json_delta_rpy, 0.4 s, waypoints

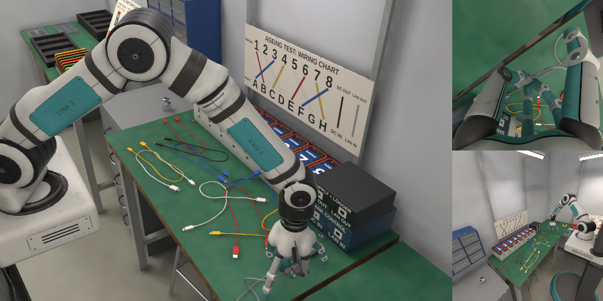R 523 -312 81, -1 1 -100, -3 100 1, 10, tips 0 -14 146, 89 -29 145, 7 11 146, -7 11 146, -89 -29 145. Base. Camera 74 -789 861, 42 71 -57, 86 -52 -1

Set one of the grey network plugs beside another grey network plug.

{"arm": {"position": {"x": 45.0, "y": 8.4, "z": -38.7}, "rotation": {"roll": -0.1, "pitch": -0.4, "yaw": 0.2}, "grip": 0.00, "thumb": {"thumb_x": 0.0, "thumb_y": 17.7, "thumb_z": -11.2}, "index": {"index_x": 0.6, "index_y": -0.3, "index_z": -0.2}, "middle": {"middle_x": -8.9, "middle_y": -13.2, "middle_z": -9.2}, "ring": {"ring_x": 8.8, "ring_y": -13.3, "ring_z": -9.2}, "little": {"little_x": -0.8, "little_y": -0.1, "little_z": 0.1}}, "base": {"forward": -0.1, "left": 0.0, "turn_left": 0.0}}
